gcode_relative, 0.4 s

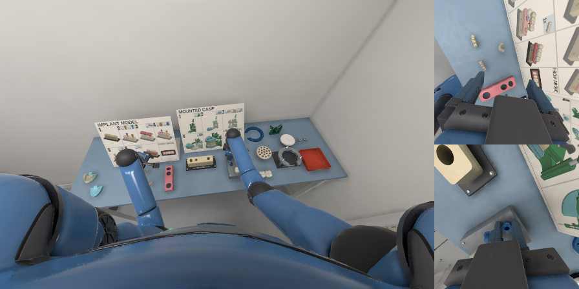R 562 -47 906, 0 0 -100, 98 -20 0, 22. L 416 407 1011, 30 17 -94, 93 -29 24, 94. Base. Camera 101 5 1717, 56 4 -83, 6 -100 0

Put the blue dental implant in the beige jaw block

T1 G91 G1 X0.0 Y0.0 Z25.1 A0.0 B0.0 C0.0 S0.2
